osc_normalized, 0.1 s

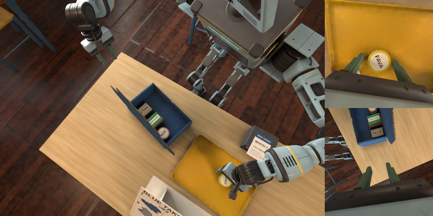R 590 -266 259, 1 30 -95, 100 -1 0, 40. L 562 429 23, 22 -1 -98, -1 -100 1, 82. Base. Camera 734 229 946, -21 -25 -94, -72 69 -2

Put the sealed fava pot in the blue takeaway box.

[0.000, 0.000, 0.000, 0.000, 0.000, 0.000, 0.27, 0.000, 0.000, 0.000, 0.000, 0.000, 0.000, -0.49, 0.000, 0.000, 0.000]
